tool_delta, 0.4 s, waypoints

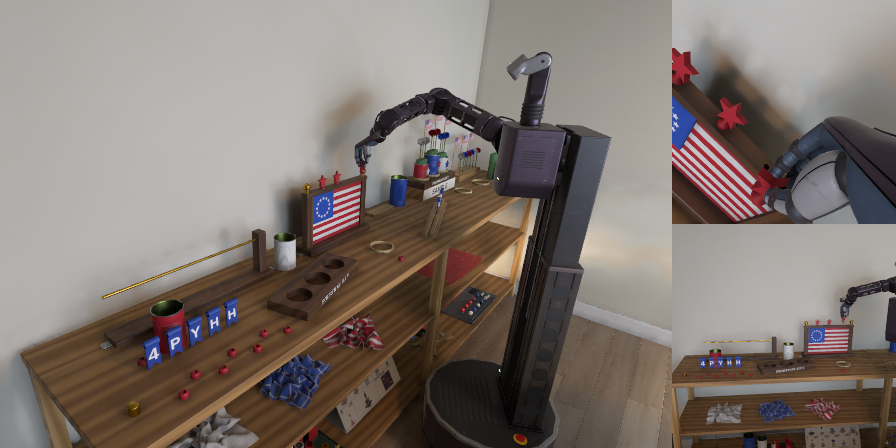R 113 391 1621, 0 100 0, -82 0 57, 5, tips 13 29 104, 18 47 105, 3 47 105, -11 45 102, -24 44 92. Base. Camera 701, 1 37 93, 100 -3 0

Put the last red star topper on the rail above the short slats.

R495540503503503500495t499508498i500494498m500499499r500499500l500501500 B500500500
